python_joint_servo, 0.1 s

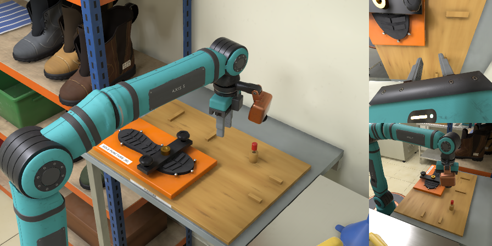R joints -4 -1 91 0 89 69, 647 44 139, 0 0 -100, 91 42 0, 40. Camera -135 -809 981, 49 65 -58, 79 -61 -1
arm.servo_j([-0.073, -0.013, 1.595, 0.003, 1.560, 1.207])
arm.gripper.move(0.040)

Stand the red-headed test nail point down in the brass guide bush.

arm.servo_j([-0.006, 0.073, 1.523, 0.006, 1.538, 1.149])
